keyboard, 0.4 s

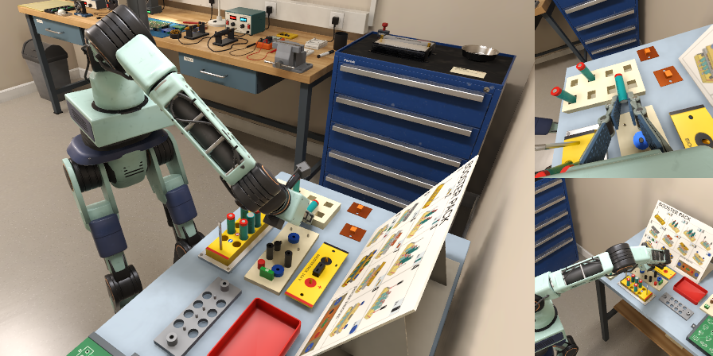R 100 605 734, 39 71 59, 83 0 -55, 17. Base. Camera 1488, 1 56 83, 100 -3 0

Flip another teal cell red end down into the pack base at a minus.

> a1 r13 k1 x8
